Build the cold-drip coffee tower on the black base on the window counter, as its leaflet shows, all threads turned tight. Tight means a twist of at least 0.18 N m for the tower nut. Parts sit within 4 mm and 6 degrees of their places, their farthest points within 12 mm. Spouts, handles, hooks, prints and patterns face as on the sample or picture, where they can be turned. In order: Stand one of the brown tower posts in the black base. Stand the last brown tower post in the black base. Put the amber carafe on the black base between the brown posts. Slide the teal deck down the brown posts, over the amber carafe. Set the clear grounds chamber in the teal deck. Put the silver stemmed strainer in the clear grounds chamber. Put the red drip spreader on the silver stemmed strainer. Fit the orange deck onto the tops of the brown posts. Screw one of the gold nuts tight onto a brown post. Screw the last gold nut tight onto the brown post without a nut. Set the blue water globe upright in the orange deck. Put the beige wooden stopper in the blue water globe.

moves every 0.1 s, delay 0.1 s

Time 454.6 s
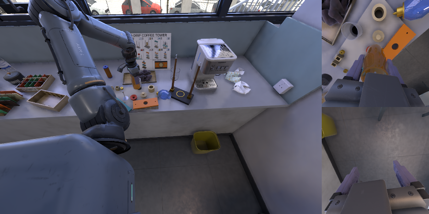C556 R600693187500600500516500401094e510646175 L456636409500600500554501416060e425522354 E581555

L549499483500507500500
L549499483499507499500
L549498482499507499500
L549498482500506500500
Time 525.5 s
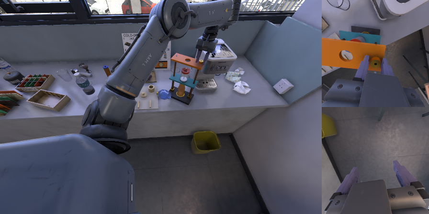C556 R600693187500600500516500401094e510646175 L559594405500600500591500460035e505526350 E581555

L500500500500478500500
L500501500500490500500
hold
hold
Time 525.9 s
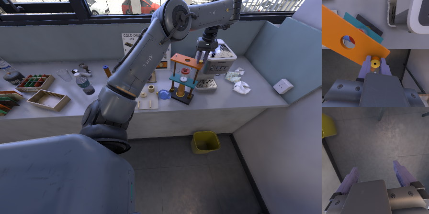C556 R600693187500600500516500401094e510646175 L559594405500600500599500488025e505527350 E581555

L500500500
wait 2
L500500500500523500500
L500500500500546500500
L500500500500552500500
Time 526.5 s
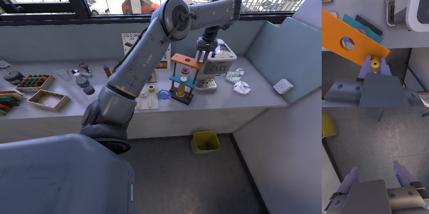C556 R600693187500600500516500401094e510646175 L559594405500600500593500464025e504525349 E581555

L500500500500552500500
L500500500500553500500
L500500500500553500500
L500500500500553500500
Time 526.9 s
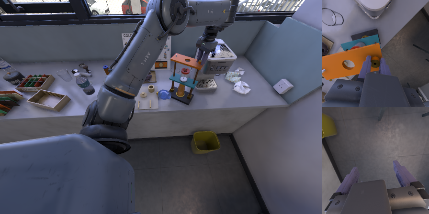C556 R600693187500600500516500401094e510646175 L560594405500600500538500407025e502520347 E581555

L500500500500553500500e498496498
L500500500499552500500e500500500
L500500500499552500500e501501500
L500501499500553500500e500501500
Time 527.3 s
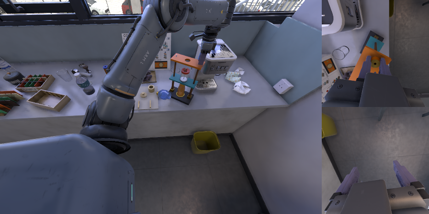C556 R600693187500600500516500401094e510646175 L560594406500600500459500409025e501519347 E581555

L500501499500553500500e501501500
L500501499499553501500e501501500
L499501500499553501500e501500500
L499501500500553500500e501501501
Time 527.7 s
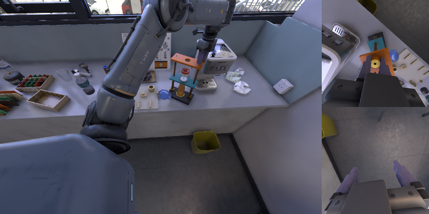C556 R600693187500600500516500401094e510646175 L560594405500600500405500468025e501519347 E581555

L499501500500553500500e501502501
L500501500500553501500e502501499
L500501500500553501500e502500499
L499501500500553501500e501500499
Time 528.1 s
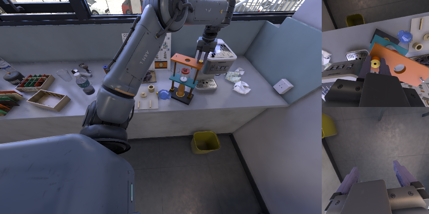C556 R600693187500600500516500401094e510646175 L560594405500600500412500547025e501519347 E581555

L499501500500553501500e501500499
L499501500500553501500e501501499
L499501500500553501500e501501499
L499501500500553500500e501501500
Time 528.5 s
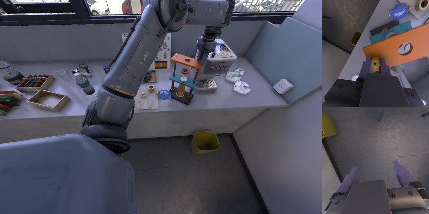C556 R600693187500600500516500401094e510647175 L560595405500600500474500597025e501519347 E581555

L500501500500553500500e501501500
L500501500500553500500e501500499
L500501500500553500500e501500500
L500501499500553500500e501500500
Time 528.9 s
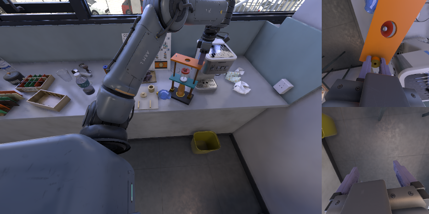C556 R600693187500600500516500401094e510646175 L560594406500600500553500585025e501519347 E581555

L500501499500550500510e501501500
L500501500500537500500
L500501500500522500500e501500500
L500501500500510500500
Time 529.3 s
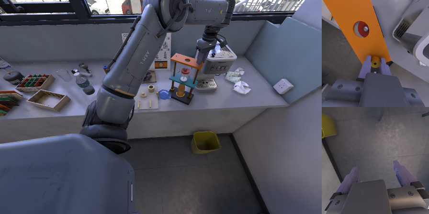C556 R600693187500600500516500401094e510646175 L560594405500600500593500536025e501519346 E581555

L500501500500503500500
hold
hold
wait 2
L500499500500477500500
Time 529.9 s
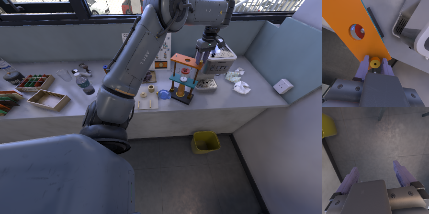C556 R600693187500600500516500401094e510646175 L560595405500600500595500531035e501519347 E581555

L500499500500455500500
L500500500500448500500e505512506
L500501500500447500500
L500500500500447500500
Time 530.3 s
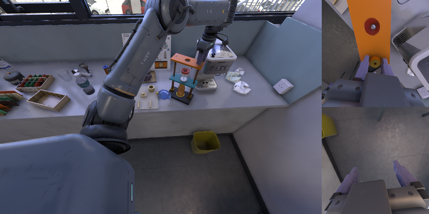C556 R600693187500600500516500401094e510646175 L560595405500600500557500582035e503523349 E581555

L500500500500447501500
L500500500500447501500e504506501
L500500500500448500500e500499500
L499500500500448500500e498499500
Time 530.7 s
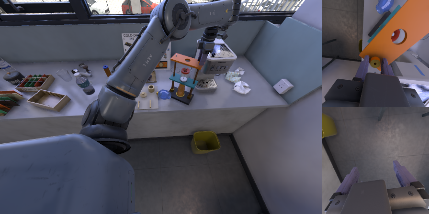C556 R600693187500600500516500401094e510646175 L560594405500600500479500598035e504526349 E581555

L500500500500447500500e500500500
L501500500500447500500e500500500
L500500500500447500500e499499500
L499500500500447500500e499499500
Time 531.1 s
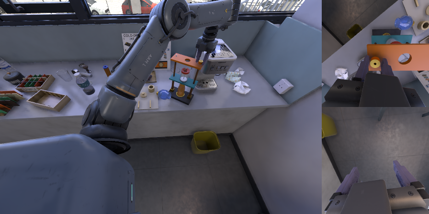C556 R600693187500600500516500401094e510646175 L560595405500600500414500551035e504526350 E581555

L500500500500447500500e500500500
L500500500500447500500e501501501
L500500500500447500500e501500500
L500500500500447501500e500500499
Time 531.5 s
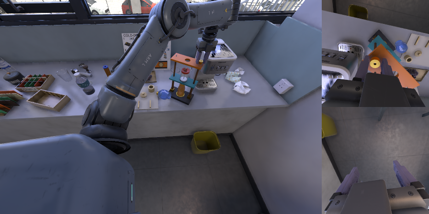C556 R600693187500600500516500401094e510646175 L559594405500600500404500473035e504526350 E581555

L500500500500447501500e501500499
L501500500500447500500e500500500
L500500500500447500500e499500500
L500500500500447500500e500500500
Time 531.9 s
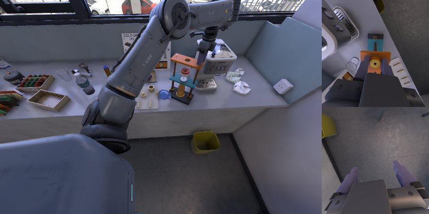C556 R600693187500600500516500401094e510647175 L560595405500600500454500411035e504526350 E581555

L500499500500447500500e501500500
L500500500500447500500e500499500
L500500500500446500500e500499500
L500500500500447500500e500500500
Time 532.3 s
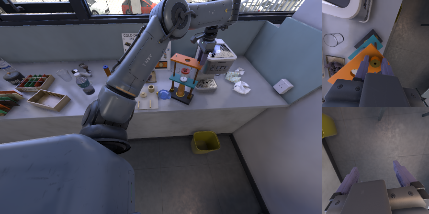C556 R600693187500600500516500401094e510646175 L560594405500600500534500406035e504526350 E581555

L500500500500447500500e501501500
L500500500500447500500e501501500
L500500500500449500479
L500500500500463500500
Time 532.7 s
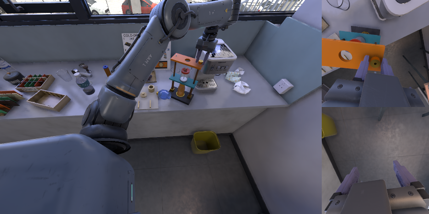C556 R600693187500600500516500401094e510646175 L560594406500600500592500460035e505527350 E581555

L500500500500478500500e501501500
L500500500500490500500
hold
hold
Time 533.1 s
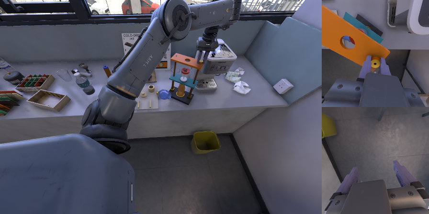C556 R600693187500600500516500401094e510646175 L560594406500600500599500489023e505527350 E581555

hold
hold
L500500500500523500500
L500500500500546500500
L500500500500553500500
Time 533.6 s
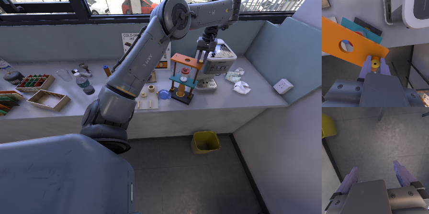C556 R600693187500600500516500401094e510646175 L560594406500600500589500455023e504525349 E581555

L500500500500553500500
L500500499500553500500
L499500499500553500500
L499500500500552500500
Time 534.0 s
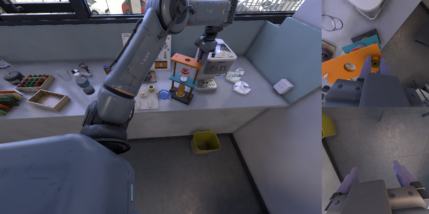C556 R600693187500600500516500401094e510646175 L560594405500600500528500404023e501520347 E581555

L500500500500552500500e500498499
L500500500500553500500e503502501
L500500500500554501500e502501500
L500500500500553500500e501500500
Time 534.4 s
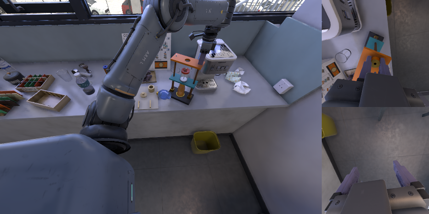C556 R600693187500600500516500401094e510646175 L560594405500600500449500414023e501519347 E581555

L500500500500553500500e501500499
L500500500500553500500e501500499
L500500500500553500500e501500500
L500500500500553500500e501500500
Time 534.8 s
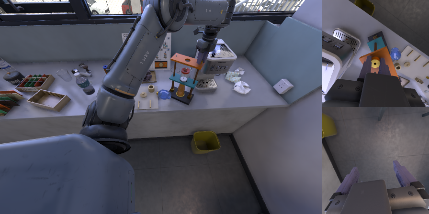C556 R600693187500600500516500401094e510646175 L560594405500600500402500478023e501519347 E581555

L499500500500553501500e501500499
L499500500500553500500e501500500
L500500500500554500500e501500500
L500500500500554501500e502501499
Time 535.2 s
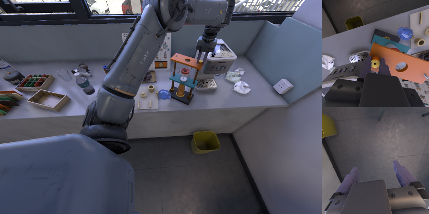C556 R600693187500600500516500401094e510646175 L560594406500600500418500557023e501519347 E581555

L500500500500553501500e501500499
L500500500500553500500e500500499
L500500500500553500500e500500500
L500500499500553500500e501500500
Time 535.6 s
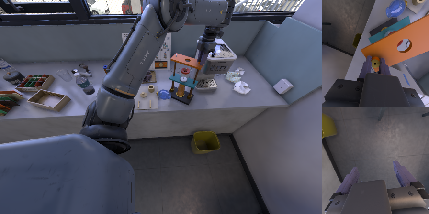C556 R600693187500600500516500401094e510646175 L560595405500600500485500599023e501519347 E581555

L500500500500554500500e501500500
L500500500500554500500e501501500
L500500500500553500500e500501500
L500500500500553500500e500500500
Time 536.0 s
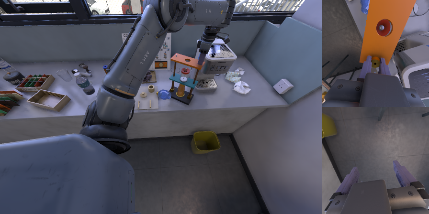C556 R600693187500600500516500401094e510646175 L560595405500600500562500578023e501519347 E581555

L500500500500551500512e500500500
L500500500500538500500
L500500500500522500500
L500500500500510500500e501501501
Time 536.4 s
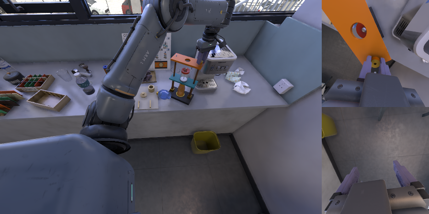C556 R600693187500600500516500401094e510646175 L560595405500600500595500531023e501518346 E581555

hold
L500501500
hold
hold
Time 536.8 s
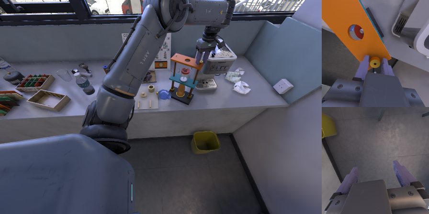C556 R600693187500600500516500401094e510646175 L560595405500600500596500529035e501519347 E581555

hold
L500500500500478500500
L500500500500457500500
L500500500500450500500
L500500500500449500500
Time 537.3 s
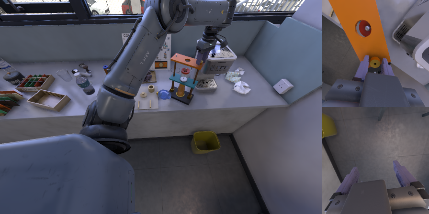C556 R600693187500600500516500401094e510646175 L560595405500600500575500566035e502522348 E581555

L500500500500450500500e507514505
L500500499500450500500
L499501500500450500500e503504502
L500500500500450500500e501500500
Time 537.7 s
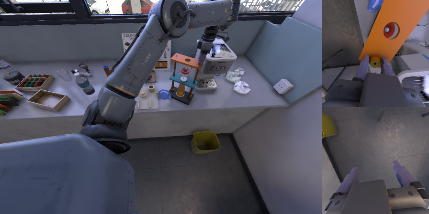C556 R600693187500600500516500401094e510646175 L560595405500600500507500600035e504526350 E581555

L500500500500450500500e501500500
L500500500500449500500e501499499
L500500500500449500500e500499499
L500500500500450500500e500499499
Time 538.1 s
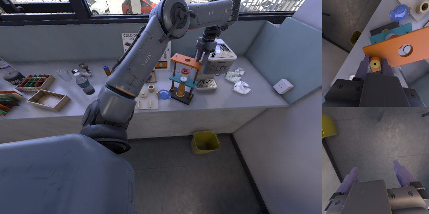C556 R600693187500600500516500401094e510647175 L559595405500600500435500576035e504526350 E581555

L500499500500450500500e500500500
L500499499500449500500e501500500
L500500500500449500500e500500500
L500501500500450500500e500500500
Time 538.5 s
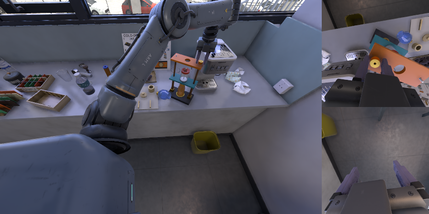C556 R600693187500600500516500401094e510646175 L560595405500600500400500508035e504526350 E581555

L500500500500450500500e500500500
L500500500500449500500e501501500
L500500500500449500500e500500500
L500500500500449500500e499499500
